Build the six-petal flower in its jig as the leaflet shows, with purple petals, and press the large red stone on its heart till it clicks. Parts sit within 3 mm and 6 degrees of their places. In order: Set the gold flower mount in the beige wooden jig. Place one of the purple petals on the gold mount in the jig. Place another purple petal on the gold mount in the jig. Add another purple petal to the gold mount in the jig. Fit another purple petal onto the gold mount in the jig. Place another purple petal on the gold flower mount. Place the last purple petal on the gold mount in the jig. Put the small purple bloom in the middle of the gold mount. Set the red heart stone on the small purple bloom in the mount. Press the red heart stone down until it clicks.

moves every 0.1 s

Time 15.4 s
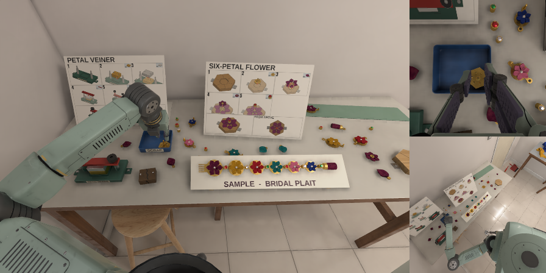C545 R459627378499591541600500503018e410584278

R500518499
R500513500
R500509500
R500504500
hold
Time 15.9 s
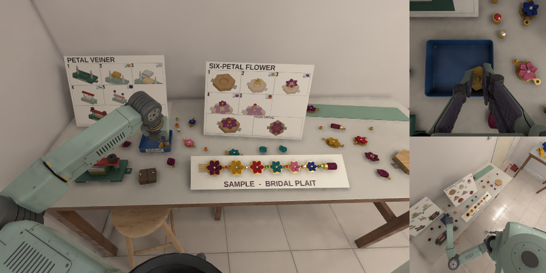C545 R459632378499591541600500503016e410587278

hold
R500500500499500499484
hold
R500500500500500500500
hold
hold
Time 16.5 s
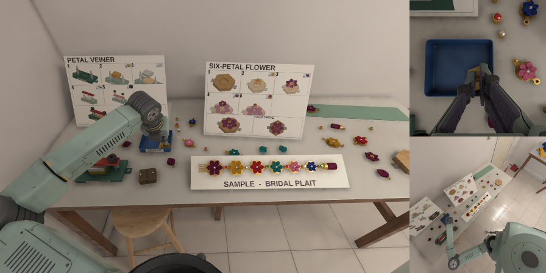C545 R459632378499591540600500503005e410587278

hold
hold
hold
hold
hold
R500486500
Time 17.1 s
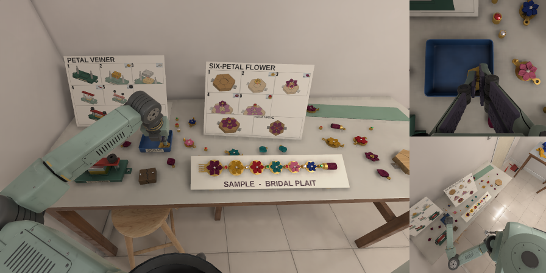C545 R459632378499591541600500503004e410587278

R500471500
R501459500500499500500
R502455500
R505455499500499500500
R509457498500498500500
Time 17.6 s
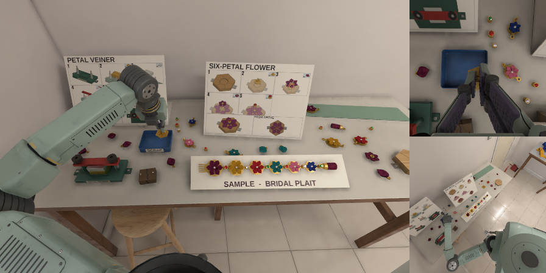C545 R460612377499591541600500504004e411576280

R515469497e505484509
R518481497e506491511
R512492498
R505498500
hold
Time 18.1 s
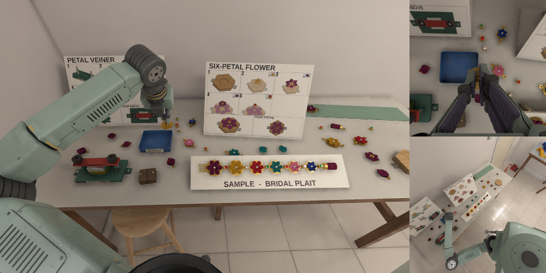C545 R466603376498591541600500505004e413571283

hold
hold
hold
B500498498
B500495491
B500491481
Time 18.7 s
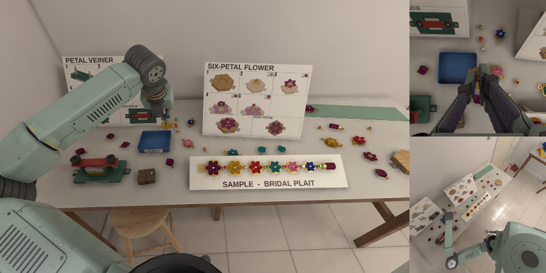C545 R466603376498591541600499505004e413572283

R501500500 B500486470
B499480460
B499476452
B498473444
B498469436
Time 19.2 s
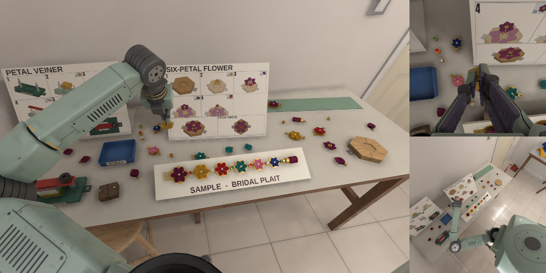C545 R466603376498591541600500505004e413572283

B497466430
B497464427
B497463425
B497462422
B497462420
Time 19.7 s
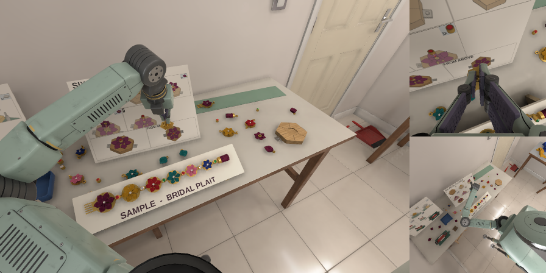C545 R466603376498591541600500505004e413571283

B497462420
B497462422
B497464427
B498467433
B498471439
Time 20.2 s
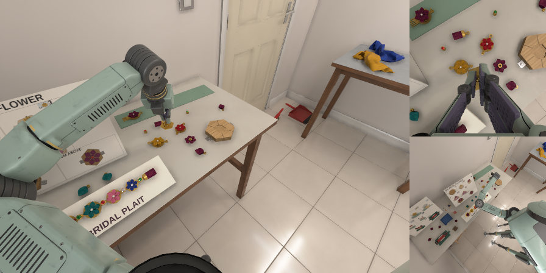C545 R466603376498591540600500505004e413571283

B498474445
B499477452
B499481462
B500486471
B500491482
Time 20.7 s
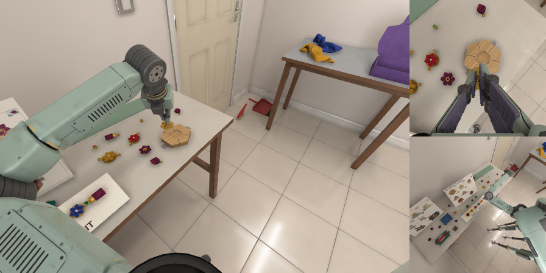C545 R466603376498591541600500505004e414571284

B500496492
hold
hold
hold
hold
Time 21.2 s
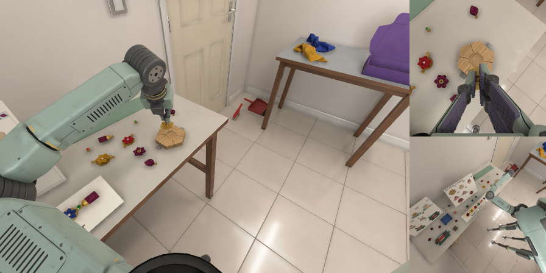C545 R466603376498591541600500505004e413572283

R498504514
R496510527
R496524531
R496535526
R497541517501501500500
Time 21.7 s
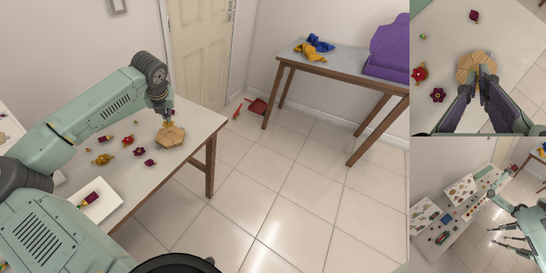C545 R464612387498592540600500505004e416575290

R499541509
R500535504
R500524501
R500511499
hold
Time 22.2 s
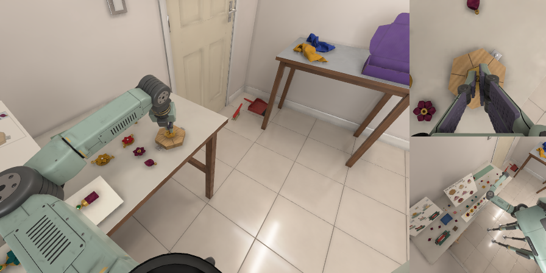C545 R464627390499591541600500504004e416583290

R500500500
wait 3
R499501500
R499503500
R500504500
R500504500
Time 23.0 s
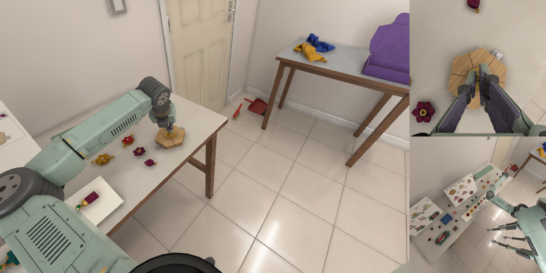C545 R464628390499591541600500504004e416584290

R500504500
hold
hold
hold
R500500500500500500514
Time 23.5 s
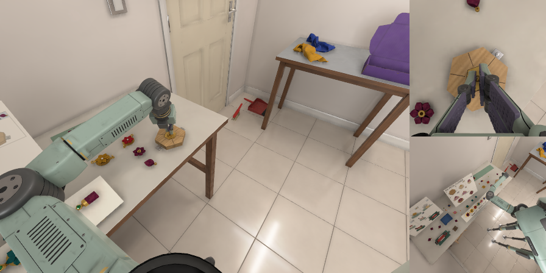C545 R464629390499591541600500504004e416584290

hold
hold
hold
hold
hold
R500497499
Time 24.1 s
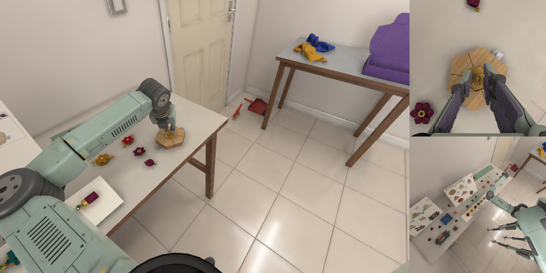C545 R464629390499591541600500504020e416584290

R500483499499497500500
R497468497499493500530
R489461490500487500500
R479466480500483500500
R471477473499481500500
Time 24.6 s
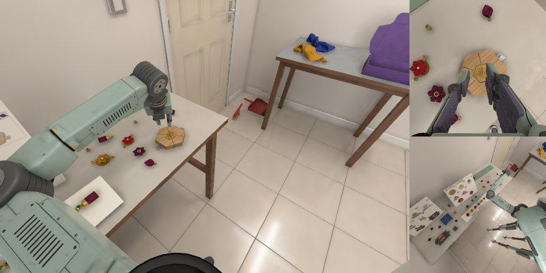C545 R459615385492591540598500521032e415576287

R467485469499480500500e488493475
R465493467499480500500
R465497467499480500500
R464499467499480500500
R464500466499480500500
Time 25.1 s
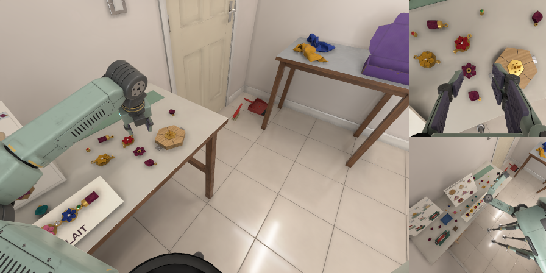C545 R441610368478592533583500555050e408573272

R465500467499481500500
R464500466499480500500
R464500466499480500500
R464500466499480500500
R465500467499480500500e498485469
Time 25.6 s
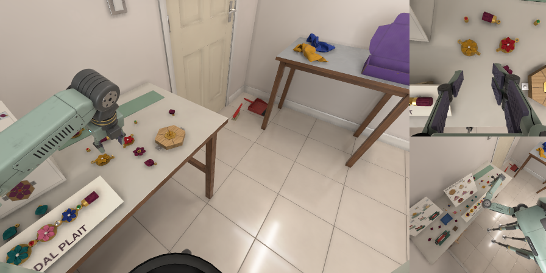C545 R424610352469592524561500579050e405573255

R465500467499480500500e499484468
R465499467499480500500e500490472
R466500468499481499500e502487473
R468500470499483499500e504480473
R473500474500486500500
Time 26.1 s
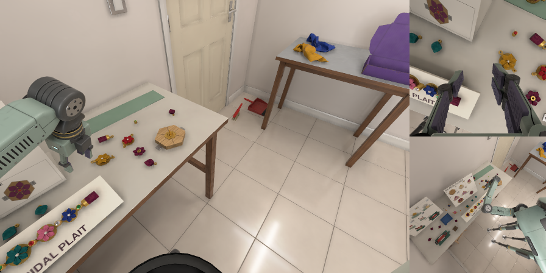C545 R404610333464593510527500596050e405564239

R484499485500491500500
hold
hold
hold
hold
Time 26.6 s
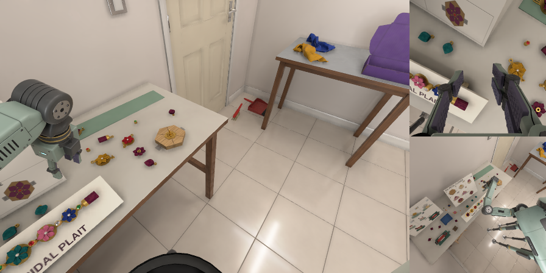C545 R400610329463593507519500598050e406563236

B501501505
B503502513
B505503522
B507505531
B509506538
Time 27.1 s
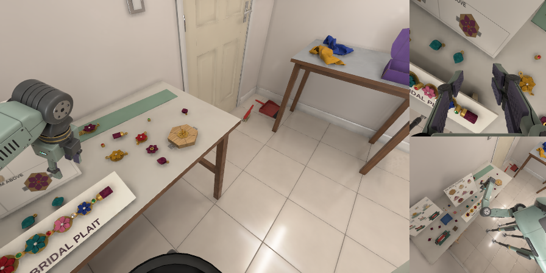C545 R400610329463593507519500598050e406563236

B511507547
B512509554
B514510561
B515511568
B516511571
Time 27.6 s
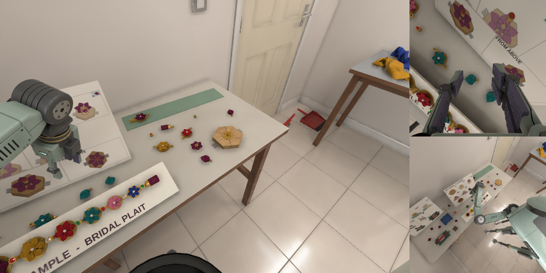C545 R400610329463593507519500598050e406563236

B516512575
B517512577
B518513580
B518513580
B518513581
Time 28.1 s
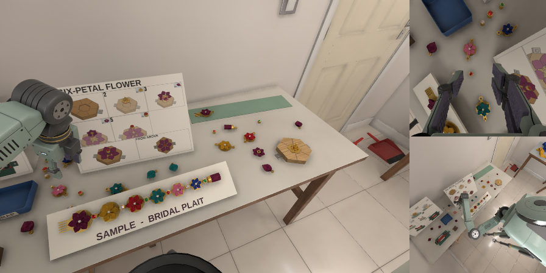C545 R400610329464593507519500598050e408563239

B517513580
B517513579
B516512574
B516511569
B514510563
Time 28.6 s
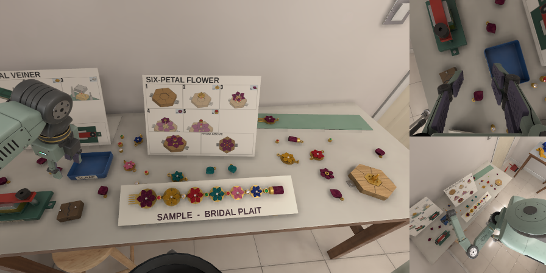C545 R400610329464593507519500598050e408563238

B513509558
B512508552
B510507545
B508506535
B506504527
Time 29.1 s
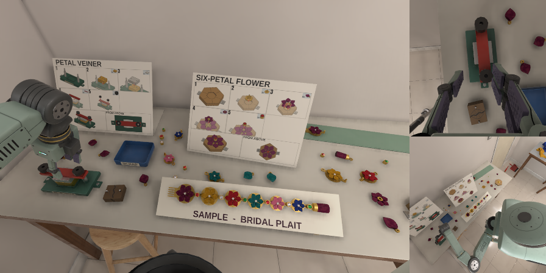C545 R400610329464593507519500598050e407563237

B504503518
B502501509
hold
hold
R500500500
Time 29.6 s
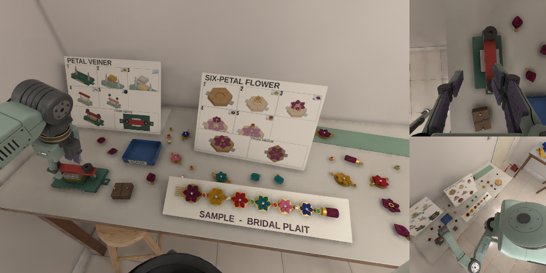C545 R400610329463593507519500598050e406563236

hold
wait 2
R498500515
R496500531
R491500542
R486500546500501500500
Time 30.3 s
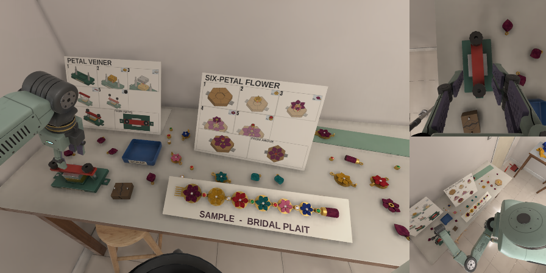C545 R398610340464593506519501598050e406563247

R481501544
R475503542
R468506538
R464508532501501501500
R461512525
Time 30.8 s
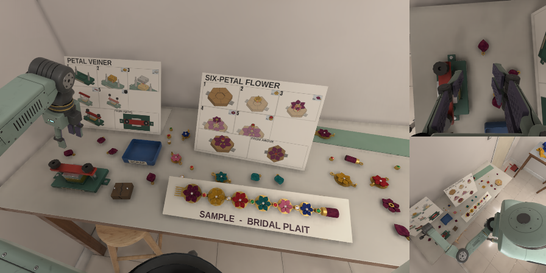C545 R384612361464593506520501598050e408564267

R459518521
R462526515501501500500
R469531509
R480530504
R490525502
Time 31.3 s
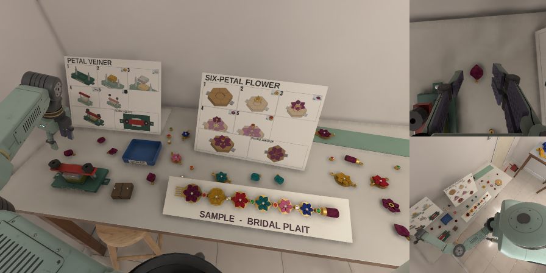C545 R367625368465593507521501598050e410572276

R497515501
R499505500501500501500
hold
hold
R499508498500500500494
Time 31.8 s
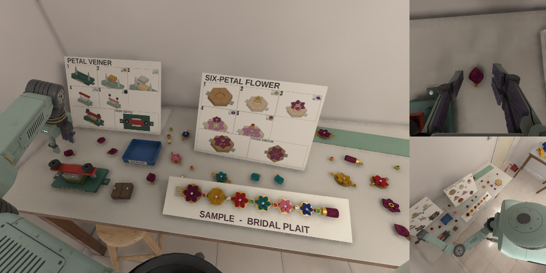C545 R366629368464593508521500598050e410574275

R498516497
R499519497
R500516499
R500511500
R500507500
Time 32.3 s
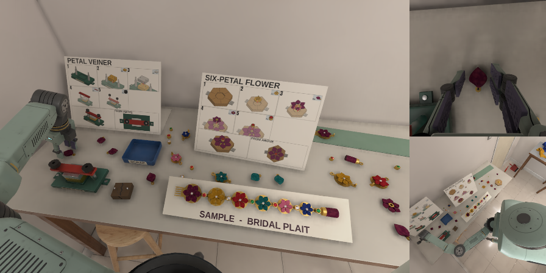C545 R365637367464593508521500598044e409578274

R500504500500499500500
hold
hold
R500501500500500500487
hold
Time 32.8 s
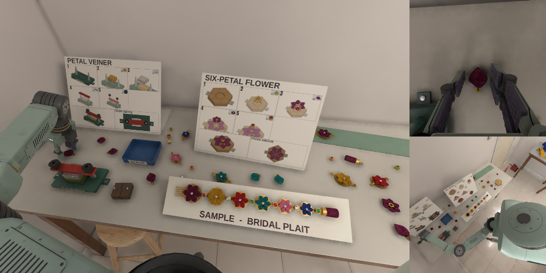C545 R365638367464593508520500598044e409578275

hold
hold
hold
R500501499500500500497
hold
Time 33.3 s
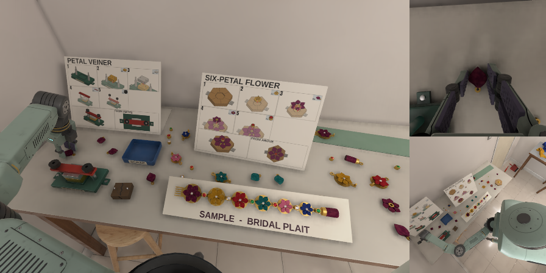C545 R365638367464593508520499598032e409578274

hold
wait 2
R502483500
R506465500
R517453500500499500500
R529456498500498500500
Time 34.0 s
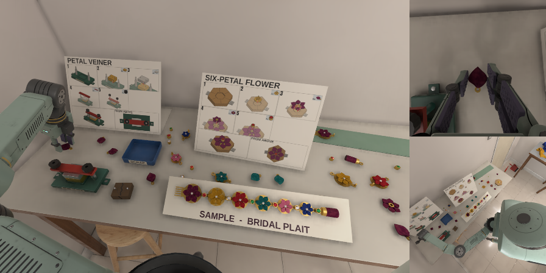C545 R369626367464593508520499598032e409572274

R540464496
R548472493500498500500e499487491
R552481489e499490492
R553487484499498499500e499490491
R552492479e498492487
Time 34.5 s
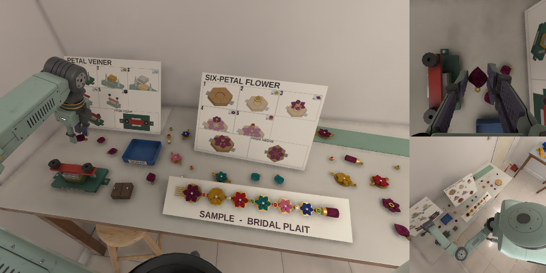C545 R394612362463593507517499599032e409564268

R550494474500498499500e497494485
R548497469e497493482
R545499466499498499500e500481480
R543501461499498499500e501480477
R538501459
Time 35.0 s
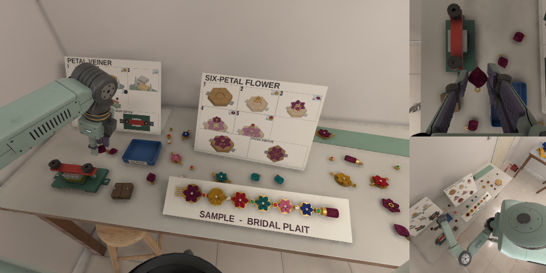C545 R418610346463593506514499599032e408557258

R532501461499499499500
R523500470499498499500
R513501482
hold
hold
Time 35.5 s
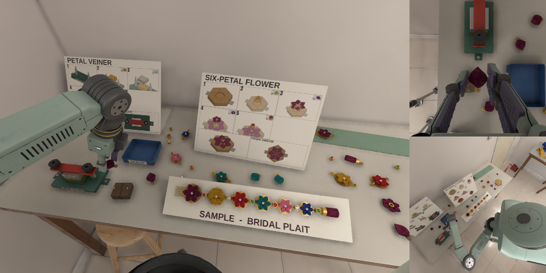C545 R428610333463593505513499599032e408555251

hold
hold
B499498495
B497493488
B494488478
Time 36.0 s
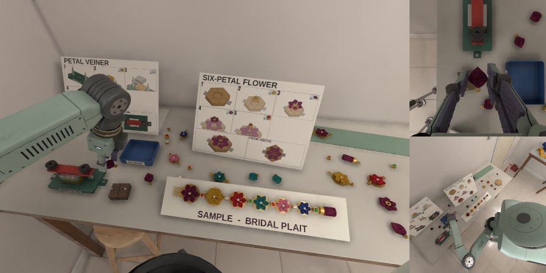C545 R428611333463593505512500599032e408555251

B492484470
B489479461
B487475453
B485471445
B484468440
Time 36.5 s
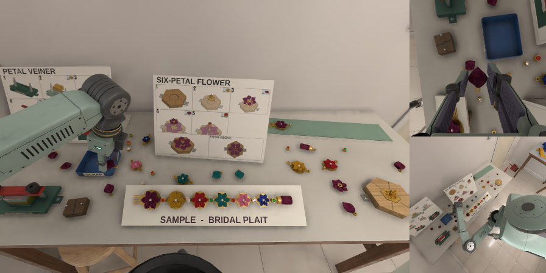C545 R428610333463593505512500599032e408555251

B482466435
B480464430
B478461424
B478459422
B477459420
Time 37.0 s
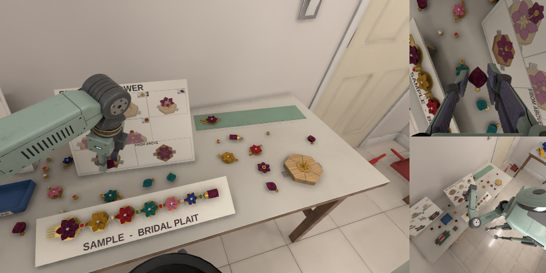C545 R428610333463593505512500599032e407555251

B476458418
B477458419
B478459421
B478460423
B478461424
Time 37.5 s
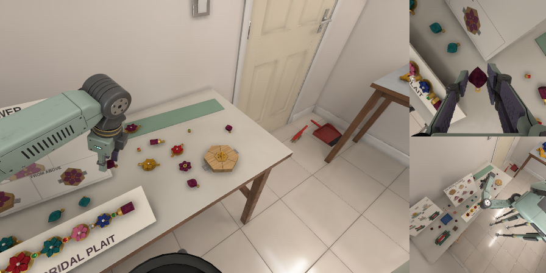C545 R428611333463593505512500599032e412555254

B480463428
B482466435
B483468440
B485472447
B488476455
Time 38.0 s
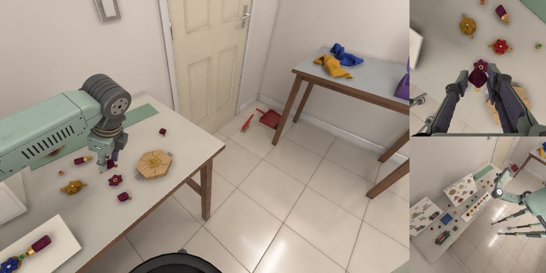C545 R428610333463593505512500599032e407555251

B490480462
B493485470
B495489479
B497494488
hold
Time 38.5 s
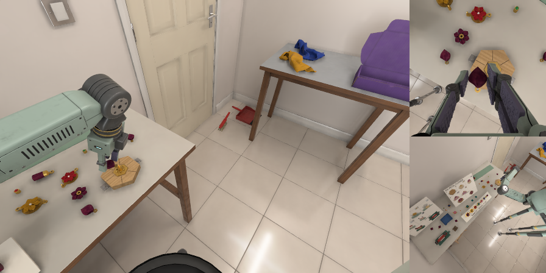C545 R428610333463593505512500599032e407555251

hold
hold
hold
hold
R491502510
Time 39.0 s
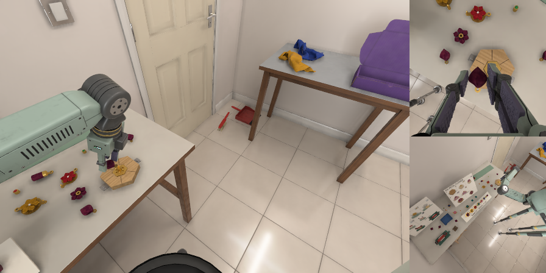C545 R428610333463593505512500599032e408555251

R481505520
R476513526500499500500
R477522526
R483531520501499501500
R490536511
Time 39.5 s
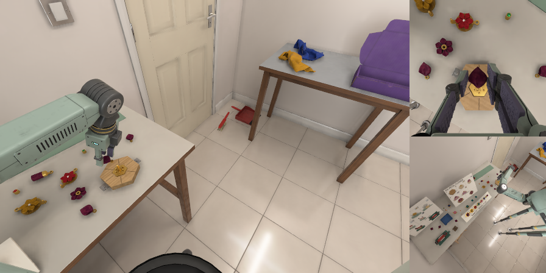C545 R417621345463593504511500599032e407560258

R496531504
R499522501
R501511500
R501504500
hold
hold
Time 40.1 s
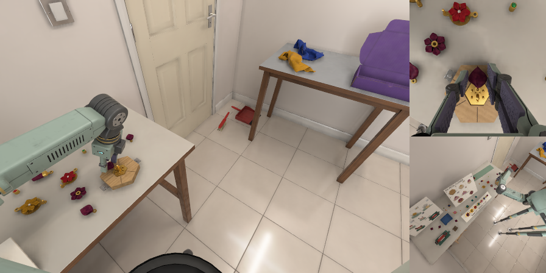C545 R417629345462593505511499599032e406565259

hold
hold
R499500500
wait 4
R500502500
R500503500
R500504500
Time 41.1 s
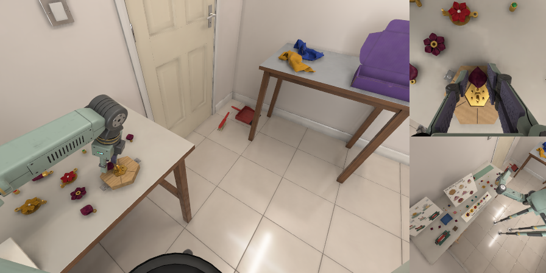C545 R417630345462593505511499599032e406565259

R500503500
R500503500
hold
hold
hold
R500502500
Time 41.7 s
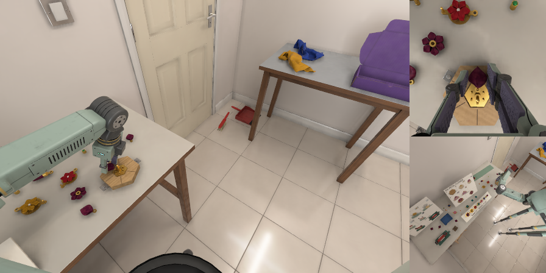C545 R417631345462593505511499599032e406566259

R501504500
R501504500
R500503500500500500506
hold
hold
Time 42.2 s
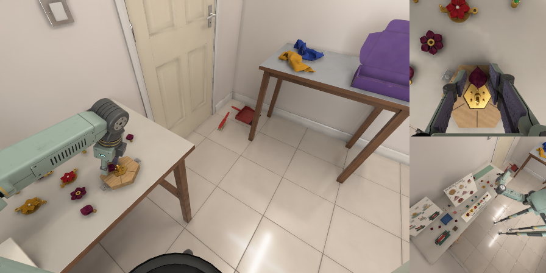C545 R417632345462593505511499599038e406567259

hold
R500498500
R500487501500503499500
R500477503500506499508
R501475511500511500500
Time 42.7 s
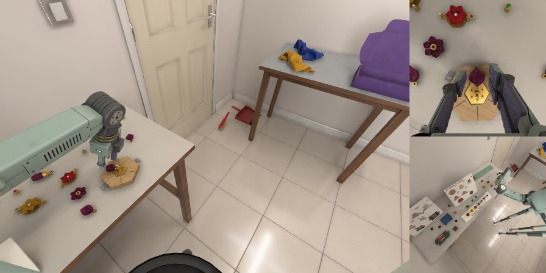C545 R417628346463593506515499599039e406564258

R502481520500516500500
R502489526500518500500
R501494528500518500500
R502498529500518500500
R503499530500518500500
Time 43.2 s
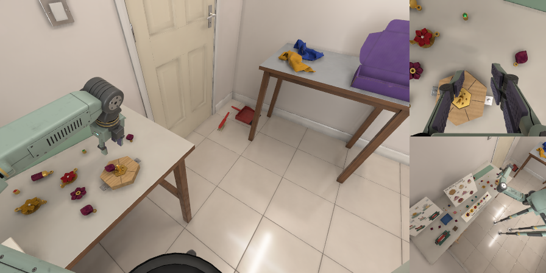C545 R418622359467593517545500589046e408563264

R502500529500518500500
R502500530500518500500
R502501529501518500500
R502502529501518500500
R502504528501517500500
